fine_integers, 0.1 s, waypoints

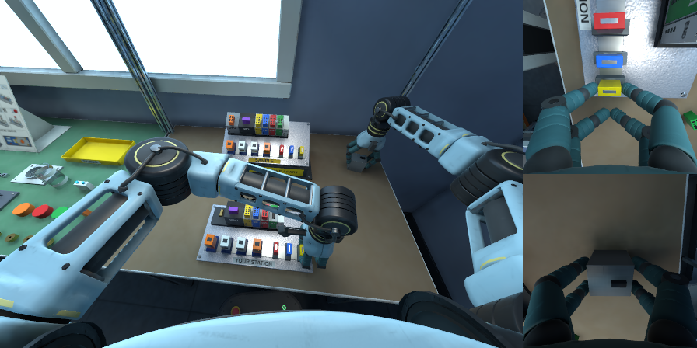R 572 -423 46, 0 0 -100, -39 -92 0, 51, tips 19 -32 132, 19 34 132, -19 34 132, -19 -34 131. L 250 -146 51, -4 0 -100, 98 -18 -4, 27, tips 19 21 130, 19 -22 132, -19 -7 126, -19 8 127. Base. Camera 130 -8 551, 62 -4 -78, -7 -100 0
57178,-42301,4594,-30760,6275,53,5056,1870,-3241,13151,1857,3435,13151,-1857,3372,13155,-1857,-3358,13149,24978,-14565,5149,-23911,-19936,447,2662,1915,2098,13009,1857,-2184,13154,-1857,-729,12648,-1857,790,12662,0,0,0

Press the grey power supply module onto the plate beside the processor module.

57140,-42106,5868,-30755,6276,54,3556,1870,-2741,13051,1857,2535,13051,-1857,2472,13055,-1857,-2558,13049,24996,-14464,5794,-23911,-19993,398,4555,1915,3298,13009,1857,-3012,13056,-1857,-2429,12948,-1857,2490,12962,-44,18,-7
